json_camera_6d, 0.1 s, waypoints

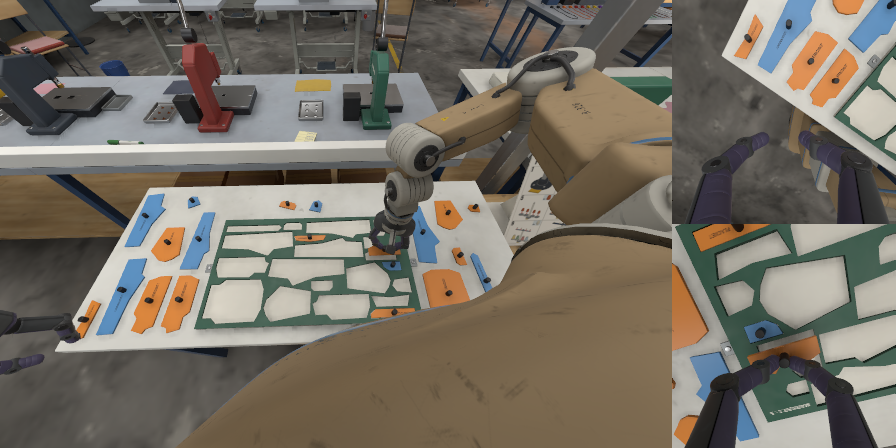R 135 62 610, 1 56 83, -95 -25 18, 7, tips 0 -12 145, 0 12 146. L -468 204 368, 0 56 83, 78 -52 35, 33, tips 0 25 146, 0 -25 147. Base. Head -28 56. Camera 604, 0 -56 -83
{"right": {"position": [0.135, 0.062, 0.610], "rotation": [-0.308, 0.792, -0.527, -0.951, -0.253, 0.175], "gripper": 0.007, "thumb": [0.000, -0.012, 0.145], "index": [0.000, 0.012, 0.146]}, "left": {"position": [-0.468, 0.204, 0.368], "rotation": [-0.626, -0.650, 0.431, 0.780, -0.519, 0.350], "gripper": 0.033, "thumb": [0.000, 0.025, 0.146], "index": [0.000, -0.025, 0.147]}, "base": [0.000, 0.000, 0.000], "head": [-0.487, 0.978]}

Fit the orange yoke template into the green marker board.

{"right": {"position": [0.130, 0.070, 0.621], "rotation": [-0.339, 0.783, -0.522, -0.941, -0.283, 0.186], "gripper": 0.000, "thumb": [0.000, -0.003, 0.141], "index": [0.000, -0.002, 0.140]}, "left": {"position": [-0.467, 0.204, 0.368], "rotation": [-0.626, -0.650, 0.431, 0.779, -0.520, 0.350], "gripper": 0.033, "thumb": [0.000, 0.025, 0.145], "index": [0.000, -0.025, 0.147]}, "base": [0.000, 0.000, 0.000], "head": [-0.486, 0.977]}
